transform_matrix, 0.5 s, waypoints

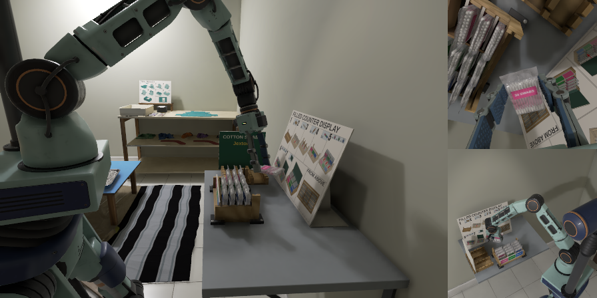R 581 104 128, 16 -30 -94, 86 51 -1, 56. Base. Camera 187 -548 400, 34 90 -28, 94 -35 3
matrix: -0.484 0.861 0.160 0.581 0.808 0.509 -0.297 0.104 -0.338 -0.014 -0.941 0.128; gripper: 0.056
base: 0.000 0.000 0.000

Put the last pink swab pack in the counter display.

matrix: -0.884 0.287 0.370 0.539 0.167 0.931 -0.324 0.156 -0.437 -0.225 -0.871 0.177; gripper: 0.054
